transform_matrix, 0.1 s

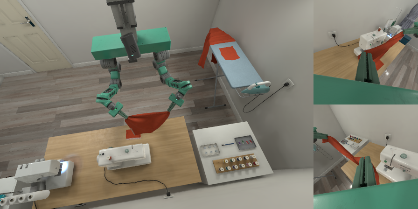R 525 -113 455, 62 69 -36, 74 -67 0, 2. L 524 196 455, 62 -70 -36, -75 -66 0, 2. Base. Camera 939 81 1377, -47 4 -88, 16 99 -4
right matrix: 0.243 0.742 0.624 0.525 0.266 -0.670 0.693 -0.113 0.933 -0.002 -0.361 0.455; gripper: 0.002
left matrix: 0.237 -0.749 0.618 0.524 -0.267 -0.662 -0.700 0.196 0.934 0.001 -0.357 0.455; gripper: 0.002
base: 0.000 0.000 0.000

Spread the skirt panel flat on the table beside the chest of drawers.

right matrix: 0.243 0.743 0.624 0.525 0.267 -0.669 0.693 -0.114 0.933 -0.002 -0.361 0.455; gripper: 0.000
left gripper: 0.000
base: -0.001 0.044 0.000
